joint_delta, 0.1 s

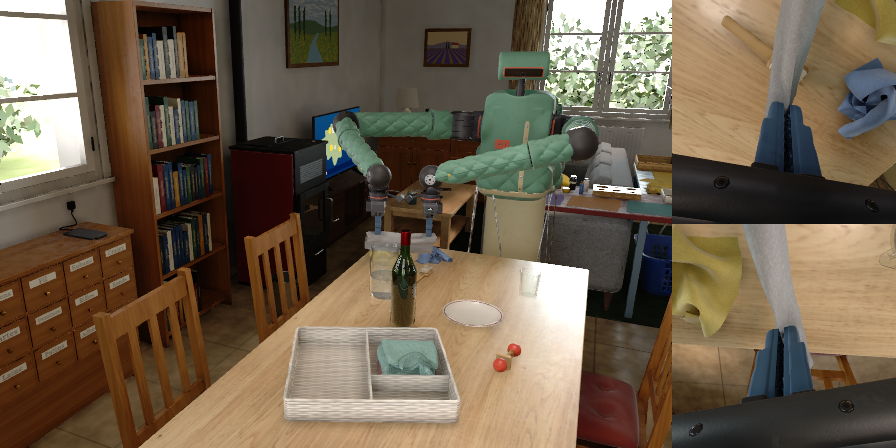R joints 96 56 -109 100 91 -76 -65, 791 -377 167, 0 0 -100, 95 30 0, 3. L joints 95 7 -107 89 95 -74 8, 735 -199 167, 0 0 -100, -95 -30 0, 3. Torso joints 702. Base. Camera 2655 320 811, -87 -40 -30, -42 91 0

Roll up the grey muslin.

R498494489463504515461499 L488473499454497503493498 T499 B500500500
